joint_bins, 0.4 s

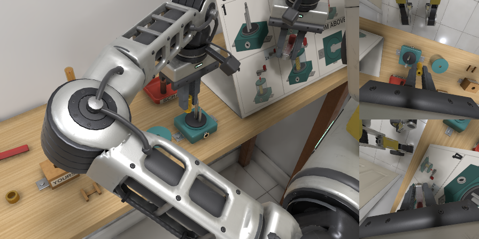R joints 150 64 -120 130 -56 94 -53, 289 -240 141, 0 0 -100, 92 39 0, 23. L joints 118 18 -96 100 -64 88 -112, 377 16 119, 1 0 -100, 20 98 0, 14. Torso joints 291. Base. Camera 70 429 606, 43 -54 -73, -77 -63 1

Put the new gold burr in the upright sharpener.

128 127 128 128 128 128 128 0 125 110 131 122 128 124 131 1 128 128 128 128
